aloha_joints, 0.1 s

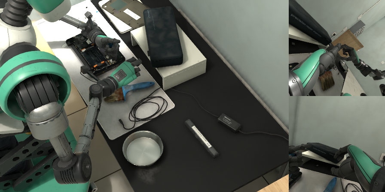R joints 29 23 -55 105 111 36 -69, 533 52 146, 57 48 -67, 79 -7 61, 32, tips 15 23 125, 24 70 125, 6 70 125, -10 40 66, -21 39 59. L joints 57 45 -69 58 -9 76 133, 479 160 129, -50 -86 2, -86 50 -2, 0, tips 67 -94 80, 23 -42 60, 6 -41 60, -12 -35 47, -29 -43 56. Torso joints 6. Camera 126 -988 1412, 24 56 -79, 88 -47 -6
[0.998, 0.794, -1.201, 1.012, -0.149, 1.335, 2.323, 0.00, 0.067, -0.094, 0.080, 0.023, -0.042, 0.060, 0.006, -0.041, 0.060, -0.012, -0.035, 0.047, -0.029, -0.043, 0.056, 0.506, 0.406, -0.960, 1.834, 1.935, 0.628, -1.208, 0.33, 0.015, 0.023, 0.125, 0.024, 0.070, 0.125, 0.006, 0.070, 0.125, -0.010, 0.040, 0.066, -0.021, 0.039, 0.059, 0.006]

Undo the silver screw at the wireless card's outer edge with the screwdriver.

[0.882, 0.826, -1.122, 1.115, -0.024, 1.178, 2.256, 0.00, 0.065, -0.096, 0.079, 0.023, -0.045, 0.056, 0.005, -0.044, 0.056, -0.012, -0.037, 0.046, -0.029, -0.044, 0.055, 0.508, 0.405, -0.960, 1.835, 1.941, 0.628, -1.215, 0.33, 0.015, 0.023, 0.124, 0.024, 0.069, 0.125, 0.006, 0.070, 0.125, -0.010, 0.041, 0.066, -0.021, 0.039, 0.059, 0.006]
